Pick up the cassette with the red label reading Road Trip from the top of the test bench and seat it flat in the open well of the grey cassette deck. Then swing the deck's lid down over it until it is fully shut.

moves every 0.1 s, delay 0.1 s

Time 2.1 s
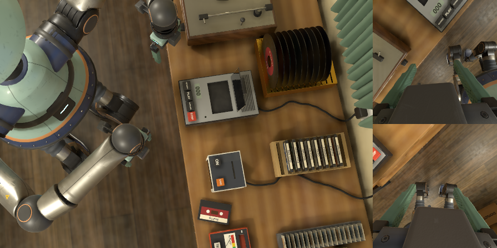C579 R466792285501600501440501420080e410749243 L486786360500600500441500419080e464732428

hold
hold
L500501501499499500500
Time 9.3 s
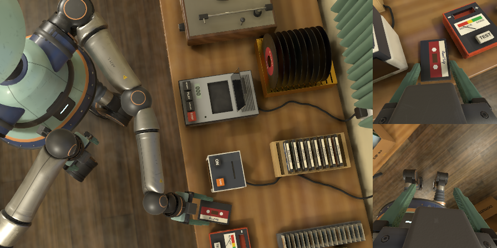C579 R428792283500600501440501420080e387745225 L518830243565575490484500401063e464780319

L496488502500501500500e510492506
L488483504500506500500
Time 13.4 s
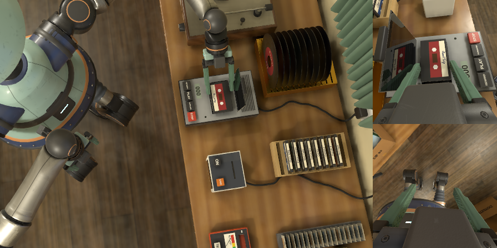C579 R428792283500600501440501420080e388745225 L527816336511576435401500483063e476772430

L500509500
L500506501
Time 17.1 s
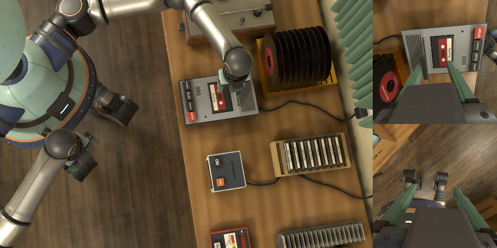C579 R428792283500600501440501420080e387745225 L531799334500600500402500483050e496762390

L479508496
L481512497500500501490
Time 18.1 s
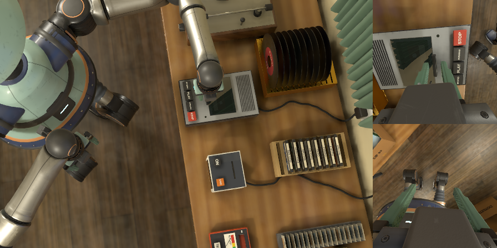C579 R428792283500600501440501420080e387745225 L516816331500600500402500482025e495768398

L499507500
L499507500
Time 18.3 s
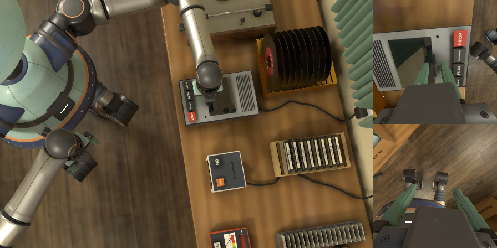C579 R428792283501600501440501420080e387745225 L516817331500600500402500482025e494769398

L499509500
L499511500
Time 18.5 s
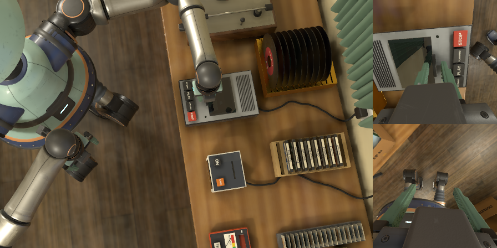C579 R428792283501600501440501420080e387745225 L516817331501600500402501482025e494769398

hold
hold
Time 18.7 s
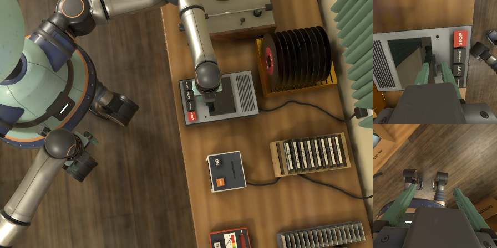C579 R428792283501600501440501420080e387745225 L516817331501600500402501482025e494769398

hold
L499503500
L499496500500500502508
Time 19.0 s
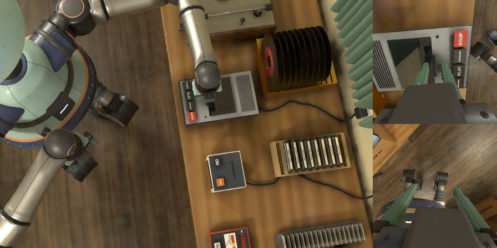C579 R428792283501600501440501420080e387745225 L516817331501600500402501482025e494770398

L499482501500500501500
L497466502500500500520
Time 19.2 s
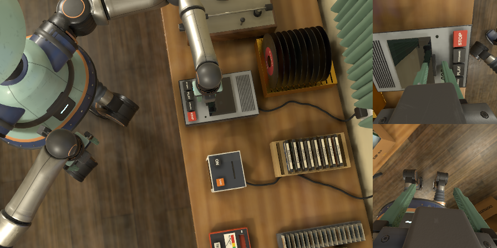C579 R429792283500600501440501420080e387745225 L515816331500600500402500482033e495769398

L491458505e499483501
L484457508500500500521e497477505
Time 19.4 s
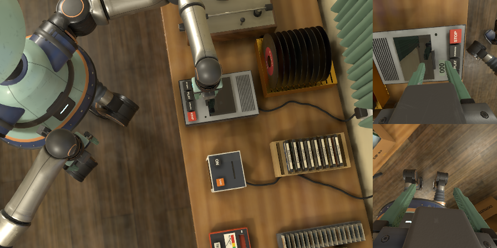C579 R429792283500600501440501420080e387745225 L514807332500600500402500482046e495767397

L480462511e495475508
L479470512501500500520e493476511
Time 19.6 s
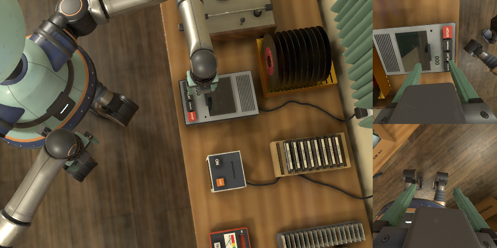C579 R429792283500600501440501420080e387745225 L510798333501600500402500482062e494762398

L485480509e494483509
L491487505500500501500e496490506
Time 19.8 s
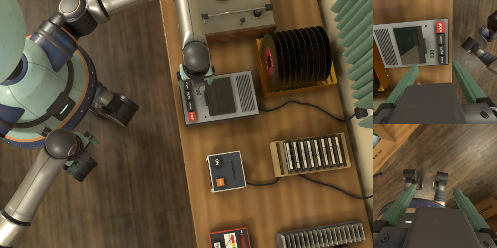C579 R428792283500600501440501420080e387745225 L506792336501600500402501482076e492757401

L496495502
hold
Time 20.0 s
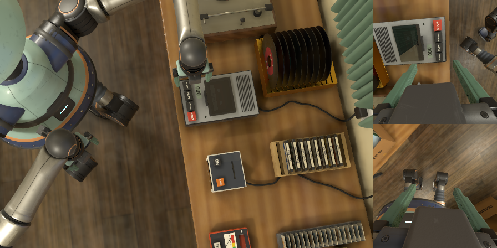C579 R428792283500600501440501420080e387745225 L505790337500600500402500482077e492755402

hold
L500500500
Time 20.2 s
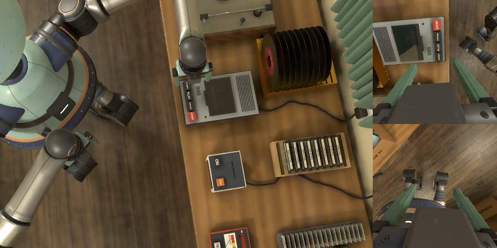C579 R429792283500600501440501420080e387745225 L504790337500600500402500482077e491754402

hold
hold
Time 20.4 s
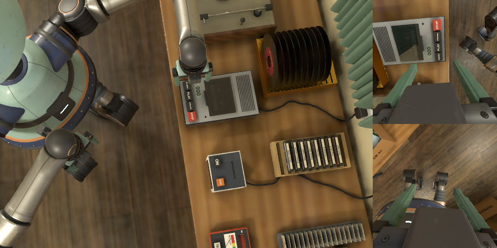C579 R429792283500600501440501420080e387745225 L504790337500600500402500482077e491754402

hold
hold
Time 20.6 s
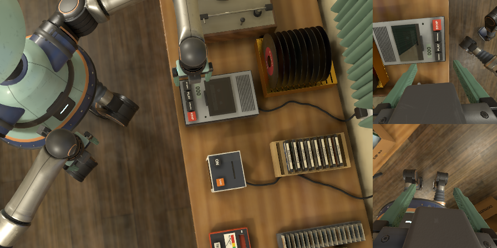C579 R429792283500600501440501420080e387745225 L504790337500600500402500482077e491754402

hold
hold
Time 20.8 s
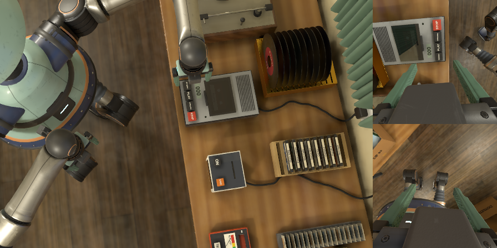C579 R428792283500600501440501420080e387745225 L504790337500600500402500482077e491754402

done
